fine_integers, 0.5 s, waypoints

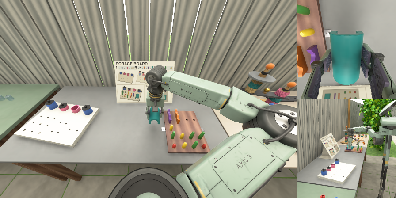R 604 -34 98, 0 -1 -100, 6 100 -1, 56. Base. Head 0 42. Camera 239 0 553, 74 0 -67, 0 -100 0
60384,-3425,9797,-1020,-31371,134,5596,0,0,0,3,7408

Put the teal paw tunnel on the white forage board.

58142,16057,9576,-1655,-31337,70,4676,7,11,1,25,7407
